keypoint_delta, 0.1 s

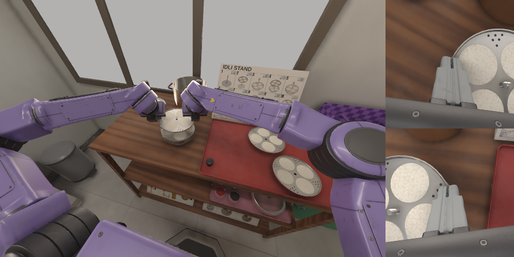R 6 373 458, -3 81 58, 100 0 4, 2. L -155 372 454, -1 81 59, 100 -1 3, 2. Base. Head 17 45. Camera 1286, 0 71 71, 100 0 0

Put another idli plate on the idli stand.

R501531501506501501497500500 L500531500495500499504500499 B500500500
